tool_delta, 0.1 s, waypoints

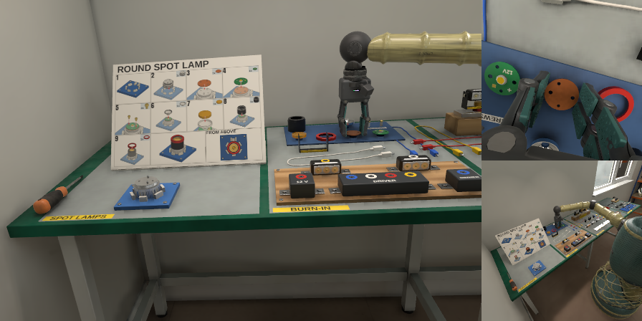R 311 334 1089, 0 100 -1, -100 0 8, 45. Base. Camera 367, -3 35 93, 100 7 0

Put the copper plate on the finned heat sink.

R506504469500500501495 B500500500
